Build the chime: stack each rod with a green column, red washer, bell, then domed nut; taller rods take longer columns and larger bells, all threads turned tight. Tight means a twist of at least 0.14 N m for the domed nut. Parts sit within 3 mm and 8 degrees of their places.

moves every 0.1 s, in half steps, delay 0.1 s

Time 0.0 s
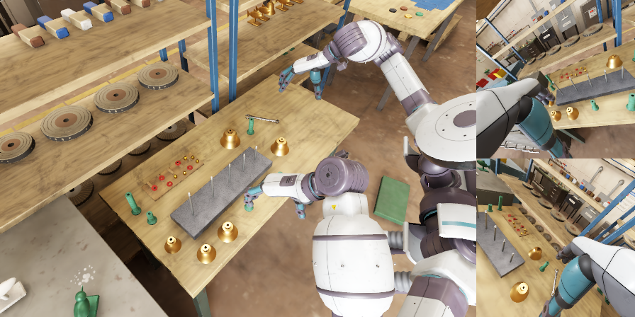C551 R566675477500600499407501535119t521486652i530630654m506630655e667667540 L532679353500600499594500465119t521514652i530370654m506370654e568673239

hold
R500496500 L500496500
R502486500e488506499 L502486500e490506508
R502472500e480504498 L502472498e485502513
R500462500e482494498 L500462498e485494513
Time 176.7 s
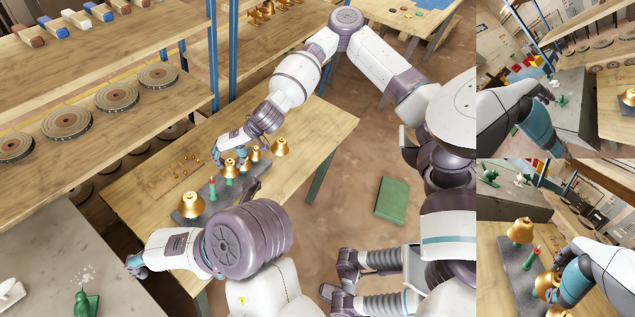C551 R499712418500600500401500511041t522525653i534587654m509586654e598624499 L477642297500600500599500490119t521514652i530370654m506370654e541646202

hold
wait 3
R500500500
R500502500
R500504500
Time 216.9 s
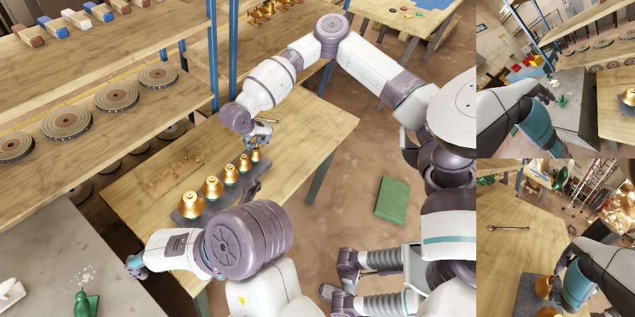C551 R527722448500600500595500533000t524542633i528570636m509555579e586628492 L477642297500600500599500490119t521514652i530370654m506370654e542645202

R498506498498610500500
R498506498500610500500
R498506500498610500500
R498504500498610500500
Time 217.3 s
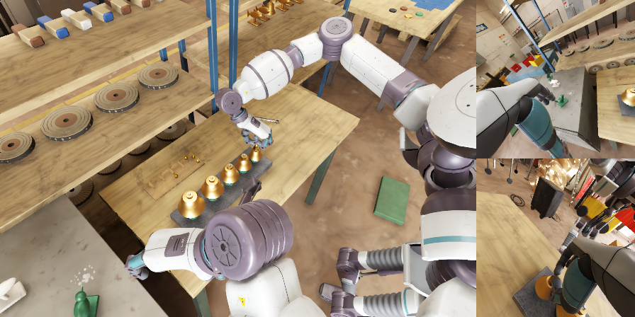C551 R526722448500600501590500456000t524542633i528570636m509555579e592632497 L477642297500600500599500490119t521514652i530370654m506370654e542645202

R498504502498610502500
R498506502498610502500
R500506502498610502500e607506543
R500504502498610502500
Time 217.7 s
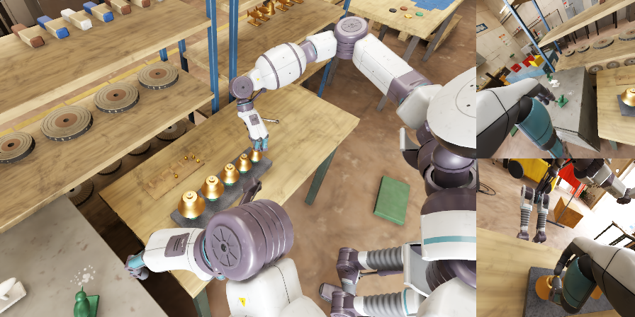C551 R526722448501600501531501405000t524542633i528570636m509555579e609636506 L478642297500600500599500490119t521514652i530370654m506370654e542645202

R500504502498606502500e604492530
R500506502497600503500
R500504502499588504500
R502504502497568503500
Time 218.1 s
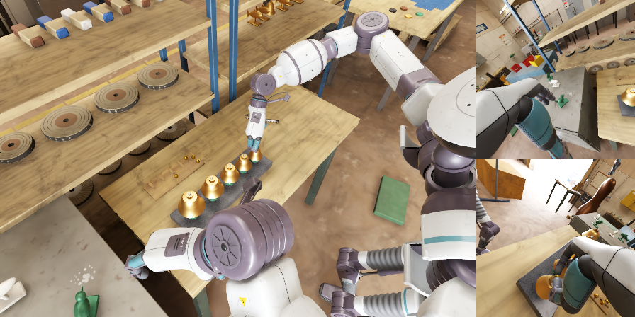C551 R525722448501600501458501409000t524542633i528570636m509555579e629634511 L478642297500600500599500490119t521514652i530370654m506370654e542645202

R502504500497546503500e538486504 Le500498500
R502504500500524502500
hold
R500504500500500502500
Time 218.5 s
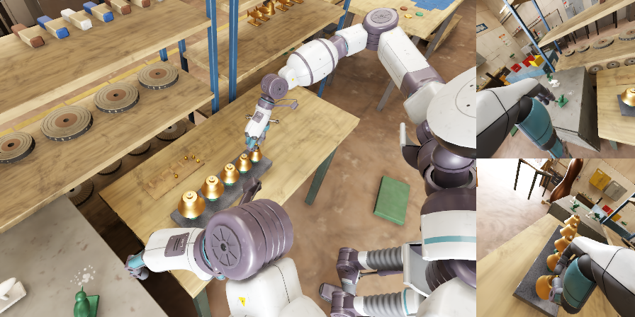C551 R525722449501600500434500425000t523542633i528570636m509555579e637631512 L477642297500600500599500490119t521514652i530370654m506370654e542645201

hold
hold
R500500500500500500500
hold
hold
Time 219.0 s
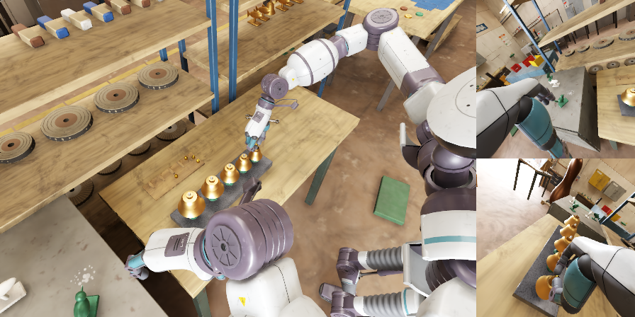C551 R525722449500600499434500425000t524542633i528570636m509555579e637631513 L477642297500600500599500490119t521514652i530370654m506370654e542645201

hold
R500502500t502506498i501493496
R502504500500498500500t500502499i500498499
R502504500500494500500t500499500i500501500
R502504500500490500500
R500504500500476500500t500498500i500501500
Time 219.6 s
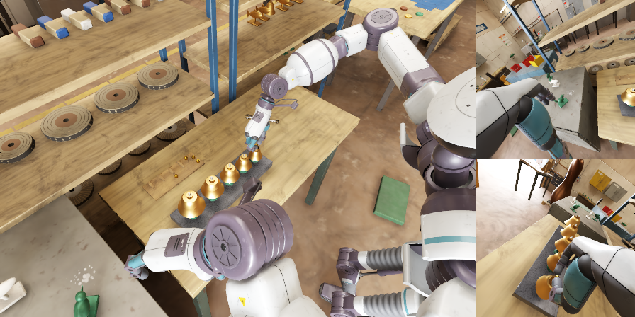C551 R525722449500600499436500423000t523542632i527570636m509555579e637631513 L477642297500600500599500490119t521514652i530370654m506370654e542645201

R500502502500456500500t500498500i500502500
R500502502500432500500t500496500i500504500
R500502500500416500500t500493500i499510499m500499505
R498502498500402498500t500495501i498510499m500500507e405508477
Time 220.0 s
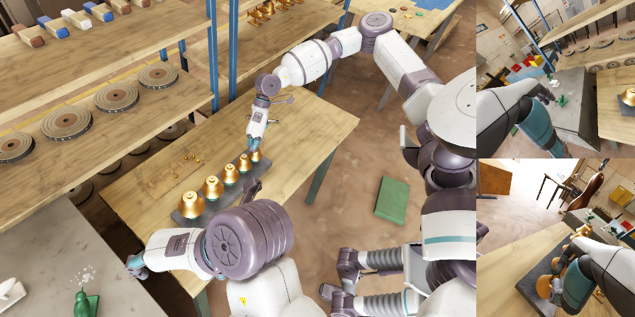C551 R525723449499600500462500408004t523540632i527573636m509555579e631634512 L478642297500600500599500490119t521514652i530370654m506370654e542645201

R498500498500394498500t501498501i499506500m500500507 Le500500500
R498498498500390498500i500501500m500500508e388500462
R502504498503388497500t501501500i500498500m500500507
R496494499502388498500t500501500e394484452
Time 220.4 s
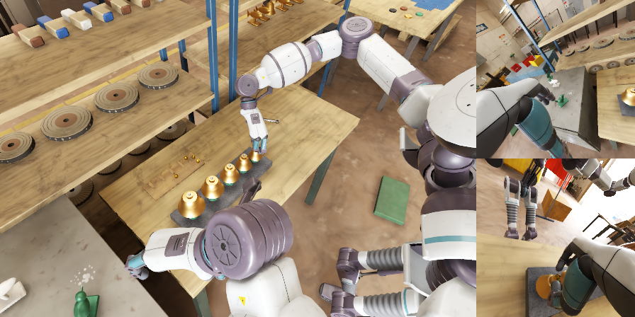C551 R526723448499600499534499406013t524535633i526582636m509555587e612637507 L478643297500600500599500490119t521514652i530370654m506370654e542645202

R500500498503388497500
R500500498502388498500m499500501
R500500498504388499500e435486461
R502498500504390499500m500500501
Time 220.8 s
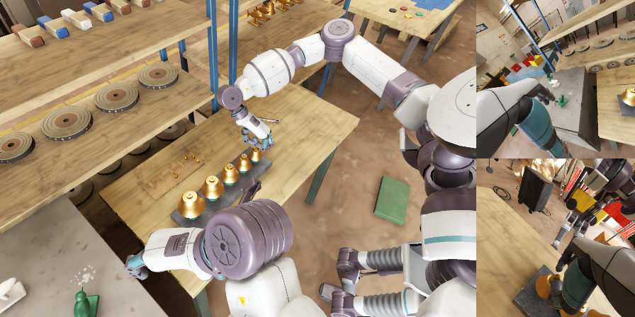C551 R526723448499600498592500461011t524536633i526580635m509555592e594635498 L477642297500600500599500490119t521514652i530370654m506370654e542645201

R500498500504390499500e458466468
R500498500504388501500e466442468
R502498502504388501500e484440478
R503498503504388501500
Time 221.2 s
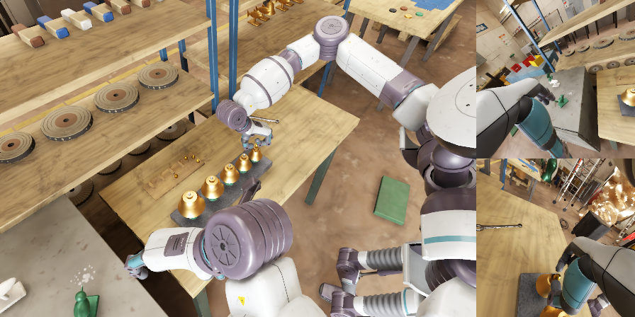C551 R526723448500600498592501539011t524536633i526580635m509555593e586628492 L477642297500600500599500490119t521514652i530370654m506370654e542645201

R500496502503388503500e518466504
R502500502502388502500
R502498502502390502500
R502500502502390502500
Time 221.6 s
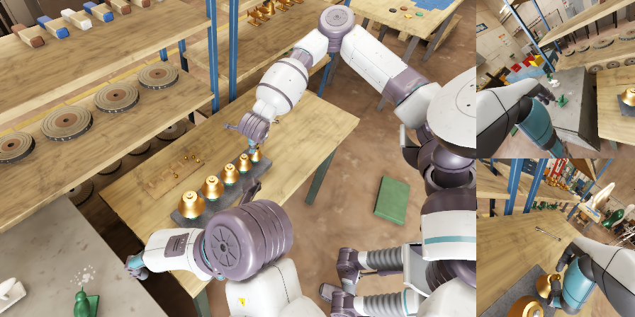C551 R526723448501600499534501594011t524536633i526580635m509555593e589621493 L477642297500600500599500490119t521514652i530370654m506370654e542645201

R500498502502388502500
R500498500499388504500
R500498500497388503500e624500552
R500498500497390503500
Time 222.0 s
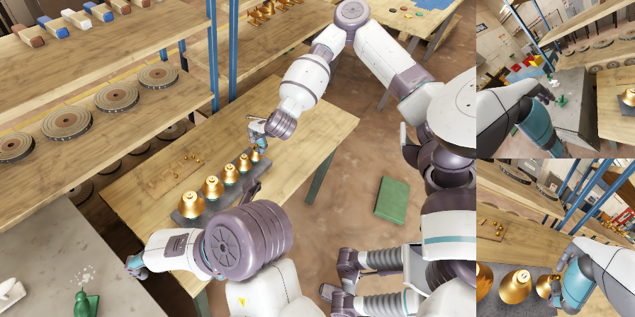C551 R526723449502600500456501590011t524536633i526580635m509555593e606619502 L477642297500600500599500490119t521514652i530370654m506370654e542645201

R500498500497392503500
R500498500497406503500e615532536
R500498500497424503500e596550530
R498498502495452503500e567548521
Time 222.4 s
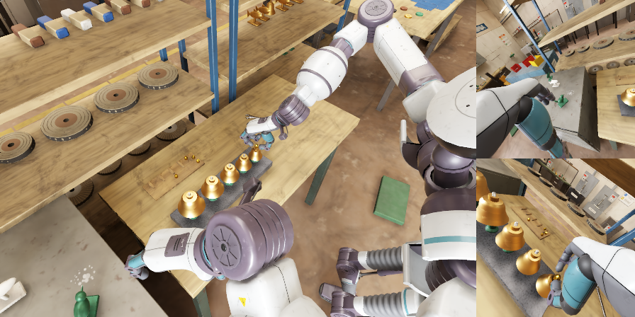C551 R526723449502600501406501535011t524536633i526580635m509555593e629622510 L478642297500600500599500490119t521514652i530370654m506370654e542645201

R499500504495478503500
hold
hold
hold
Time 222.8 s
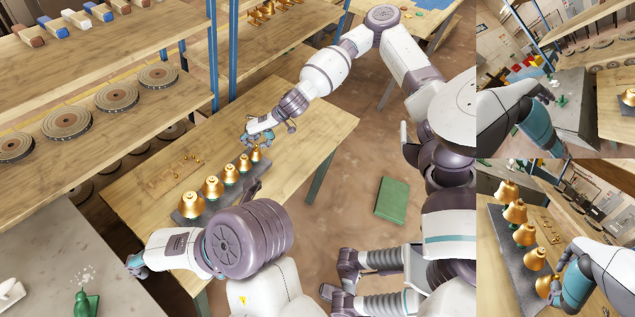C551 R526723449500600500401500513011t524536633i526580635m509555593e638628512 L478642297500600500599500490119t521514652i530370654m506370654e542645201

Rt500503500i500496500
R500500500500502500500t500504500i501495500e503512503
Ri501495500e503518503
R500500500500502500500t500503500i501495500
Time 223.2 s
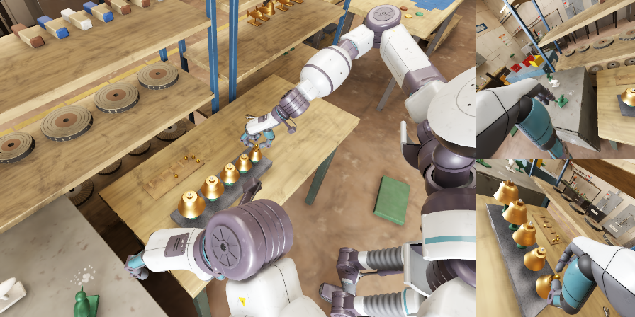C551 R526723449500600500401500514007t524538634i526577635m509555593e638629512 L477642297500600500599500490119t521514652i530370654m506370654e542645201

R498498500500502500500i500495500e502512502
R498500500500504500500t500503500i500495500e496508499
R500502500500508500500t500504500i500495500
R500500500500514500500t500499500i501495500
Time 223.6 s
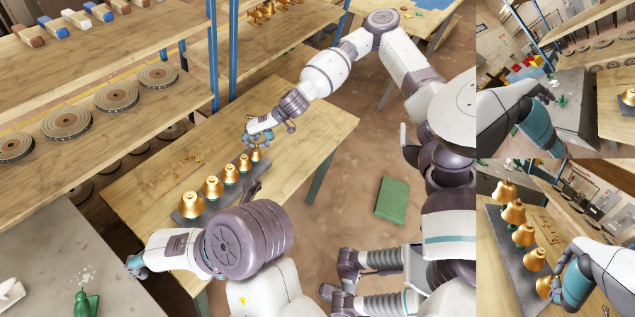C551 R526723449500600500401500516001t524541634i527571636m509555593e638631513 L478642297500600500599500490119t521514652i530370654m506370654e542645201

R500500500500530500500t500502498i500498498m500500499
R500502500500550500500t501505497i501495496m500500496
R502502500500572500500t501509495i501492494e427496486
R502502500502594498500t501508496i502492495m500500496
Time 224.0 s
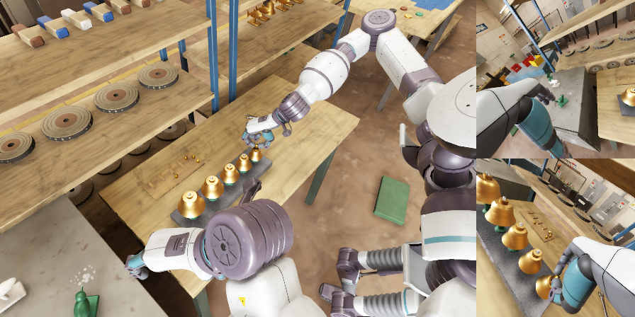C551 R526723449500600499407501537000t524542633i527570636m509555592e634632512 L477642297500600500599500490119t521514652i530370654m506370654e542645201

R500502498502606498500t501509497i502491495m500500496e374490466
R500502498502610498500m500500496e369490454
R500502498502610498500m500500496e376490450
R500502498503610497500m500500496
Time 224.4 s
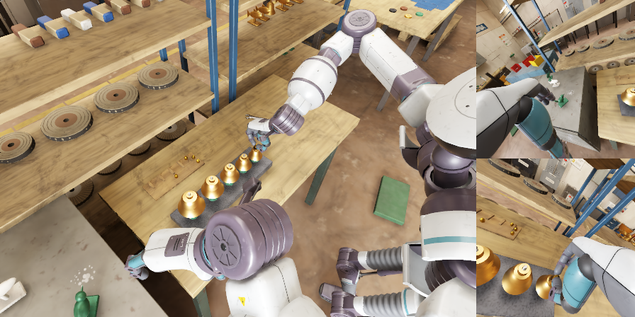C551 R526723449500600498455502589000t524542633i528570635m509555586e612630506 L477642297500600500599500490119t521514652i530370654m506370654e542645202

R500502498503610497500e399496447
R500504498503610497500m500500496e415488450
R500502498503610497500
R498502498501610496500e460522479
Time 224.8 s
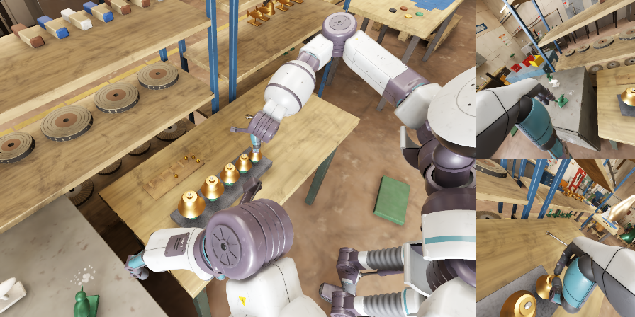C551 R527723449499600499533501595000t524543633i528570635m509555582e592629497 L478642297500600500599500490119t521514652i530370654m506370654e542645201

R498504498499608496500m500501498
R498504498498610498500e489524495
R498504498500610498500
R498504498500610498500
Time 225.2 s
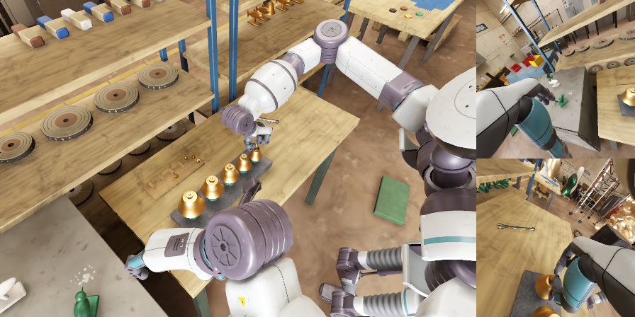C551 R527722448500600500590501543000t524543633i528571636m509556579e587634494 L477642297500600500599500490119t521514652i530370654m506370654e542645202

R498504500498610500500e536522524
R498504500498610500500
R498504500498610500500
R498504500498610502500e573510539
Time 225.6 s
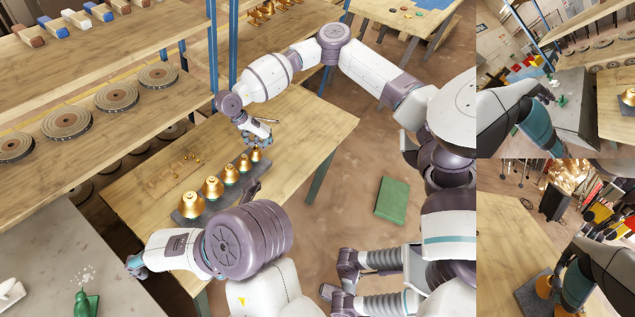C551 R526722448500600501594500465000t524543633i528570636m509556579e593638498 L477642297500600500599500490119t521514652i530370654m506370654e542645201

R498504500498610502500
R500504500498610502500
R500504500498612502500
R500504502498612502500e611500537
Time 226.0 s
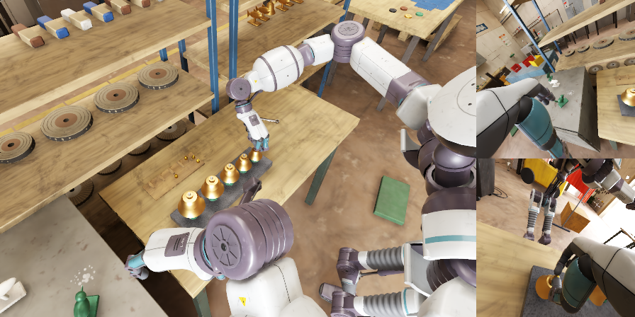C551 R526723448501600501540501409000t524542633i528570636m509556579e610640506 L478642297500600500599500490119t521514652i530370654m506370654e542644201

R500504502497606503500
R500504502497598503500
R500504500497586503500e580484516
R500504500497570503500
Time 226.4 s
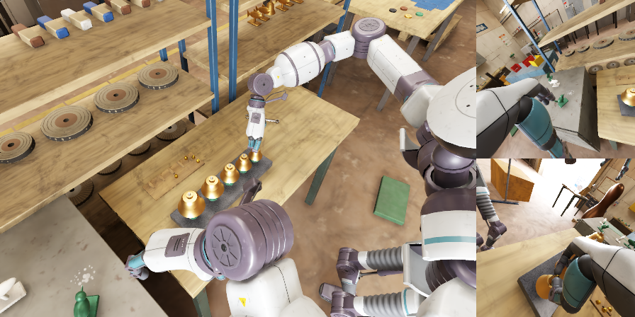C551 R525723448501600501466501406000t524542633i528570635m509556578e630638512 L478642297500600500599500490119t521514652i530370654m506370654e542645201

R500502498498548502500
R500502498498524502500
hold
hold
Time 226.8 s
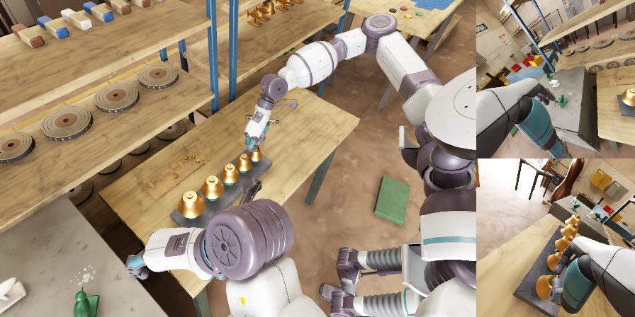C551 R525722449501600499434500425000t524542633i528570635m509556578e638636513 L478642297500600500599500490119t521514652i530370654m506370654e541646202

R500500500500500500500
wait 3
Rt502508497
R500502500500498500500t501504499i501496498
R500504500502496500500t500499500i500501500
